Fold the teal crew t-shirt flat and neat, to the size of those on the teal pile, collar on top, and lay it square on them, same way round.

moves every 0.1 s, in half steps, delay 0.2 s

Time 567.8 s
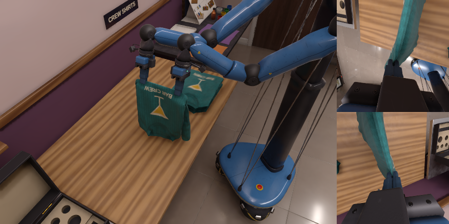C545 R468694490484594471455467417005e549663534 L509694467484594471545533583004e590673472

R470500438 L472500438
R476496452 L476496450
R498494496 L498496496
R520496542 L522496542
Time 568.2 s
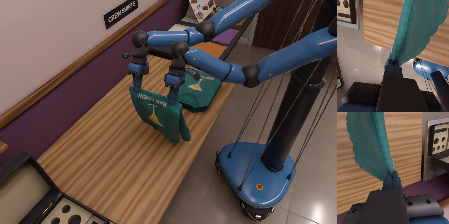C545 R462695475485595472455468417005e544649526 L502695453485595472545532583004e586669466

R530498564 L532498562
R532496564 L530498564
R530500560 L528498560
R516502528 L516500528
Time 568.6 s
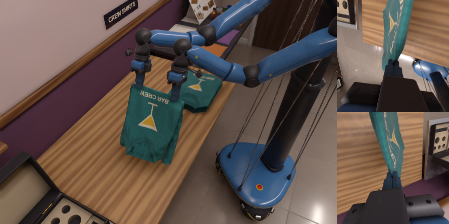C545 R465694484484594471455467417005e546656529 L506695461484594471545533583004e588671468

R486500470 L488500468
R464500426 L464500424
R472500440 L472502438
R498498490 L498500492
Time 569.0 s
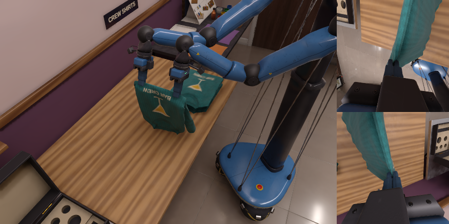C545 R466694485485595471455467417005e548660532 L507694462484594471545533583004e589672470

R512496524 L512496526
R512496526 L512494526
hold
hold
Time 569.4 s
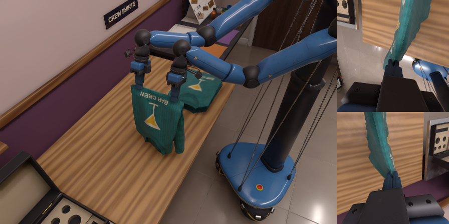C545 R465695481484595472455468417005e546655529 L505695459484595472545532583004e588671468

hold
R498500492
hold
hold
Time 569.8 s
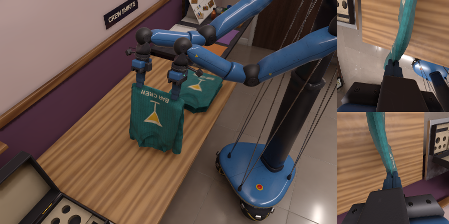C545 R465694483484595471455467417005e546656530 L506695461484594471545533583004e588671468

hold
R502498504
R500498500
hold
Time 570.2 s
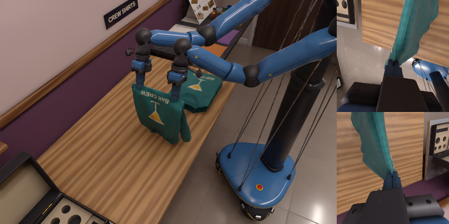C545 R465694482484595472455468417005e546656529 L505695460484595471545533583004e588671468

L500500496
hold
hold
hold
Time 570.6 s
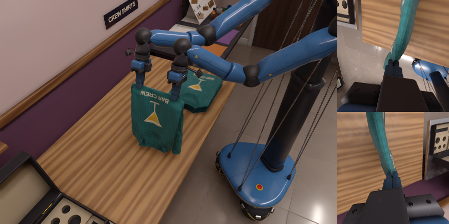C545 R465694482484595472455467417005e546655529 L505695460484595471545533583004e588671468

hold
hold
hold
hold
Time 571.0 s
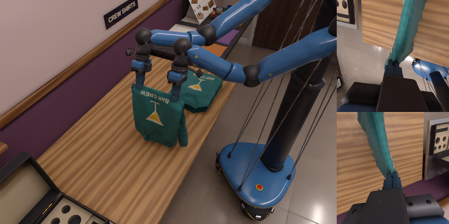C545 R465694482484595471455467417005e546655529 L506695460484594471545533583004e588671468

hold
hold
hold
hold
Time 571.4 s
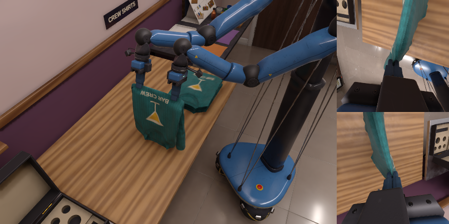C545 R465694482484595472455468417005e546655529 L505695460484595471545533583004e588671468

hold
hold
hold
hold
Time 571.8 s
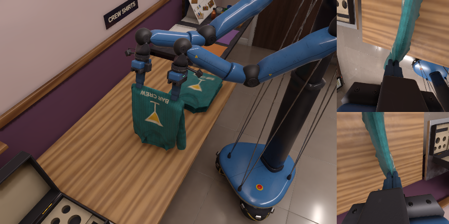C545 R465694482484595471455467417005e546655529 L506695460484594471545533583004e588671468

hold
hold
hold
hold
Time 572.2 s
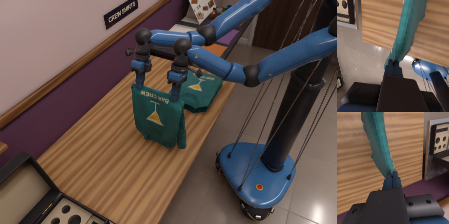C545 R465694482484595472455468417005e546655529 L505695460484595471545533583004e588671468

hold
hold
hold
hold
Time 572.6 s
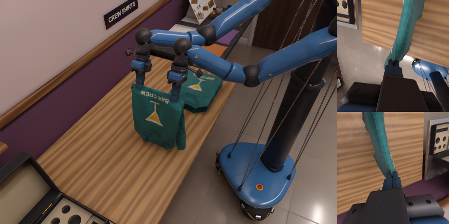C545 R465694482484595472455467417005e546655529 L505695460484595471545533583004e588671468

hold
hold
hold
hold
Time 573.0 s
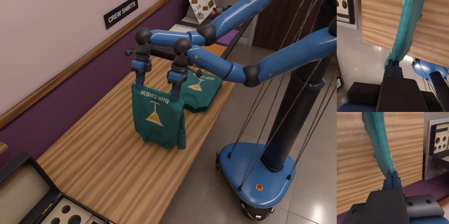C545 R465694482484595472455467417005e546655529 L505695460484595471545533583004e588671468

hold
hold
hold
hold
hold
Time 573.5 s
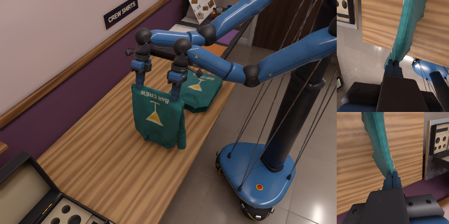C545 R465694482484595472455467417005e546655529 L505695460484595471545533583004e588671468

hold
hold
hold
hold
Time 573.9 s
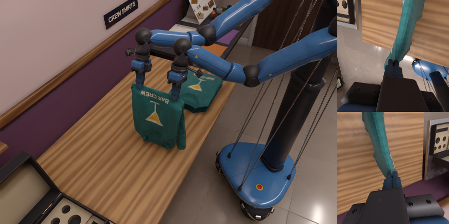C545 R465694482484595472455467417005e546655529 L505695460484595471545533583004e588671468

hold
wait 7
R502500500 L500498502
R504498498 L498498502
R506498498 L496498504
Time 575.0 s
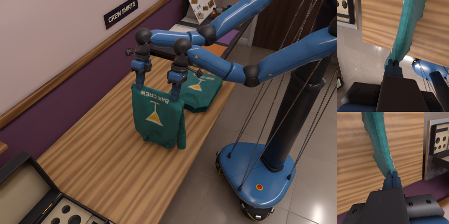C545 R465694482484595472455467417005e546655529 L505695460484595471545533583004e588671468

R508498498502500498500 L494498504502500500500
R508498498 L494498504
R508496496502500500500 L496498504502500498500
R510498496 L496498504
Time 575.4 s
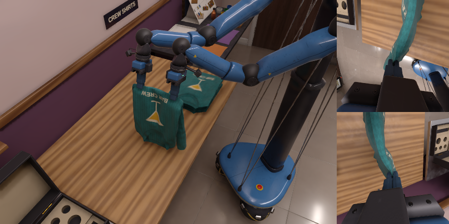C545 R466694482485595472454469417005e547656529 L504695461484595472545532583004e587670468

R510498496502500498500 L494498504502500500500
R508498496 L494498506502500500500
R506496496 L494498504
R506498498 L496498504502500500500
